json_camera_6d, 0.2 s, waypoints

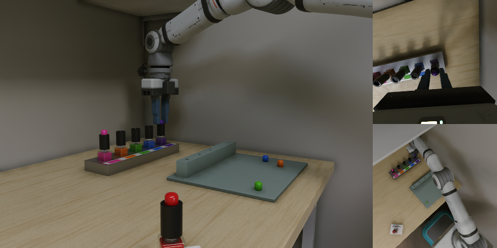R -77 -13 952, 0 99 14, 65 -10 75, 23. Camera 225, 1 -99 -14
{"arm": {"position": [-0.077, -0.013, 0.952], "rotation": [-0.759, -0.090, 0.645, 0.651, -0.102, 0.752], "gripper": 0.023}}

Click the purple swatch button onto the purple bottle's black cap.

{"arm": {"position": [-0.077, -0.023, 0.951], "rotation": [-0.754, -0.096, 0.650, 0.657, -0.101, 0.747], "gripper": 0.023}}
